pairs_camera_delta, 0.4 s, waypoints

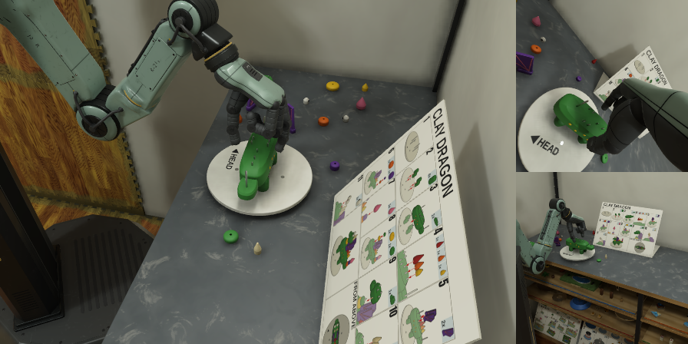R -1 -62 921, -6 87 49, 97 16 -17, 45, tips 20 12 149, 20 100 150, 8 52 89, -13 48 79. Base. Camera 715, -1 -72 -69

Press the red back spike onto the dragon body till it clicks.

position x=+32 y=-13 z=-25 rotation rx=+0.5 ry=+2.7 rz=+2.6 grip=-9 thumb thumb_x=+0 thumb_y=+7 thumb_z=+0 index index_x=+0 index_y=-7 index_z=+0 middle middle_x=+0 middle_y=+0 middle_z=+0 ring ring_x=+0 ring_y=+0 ring_z=+0 | base forward=+0 left=+0 turn_left=+0.0
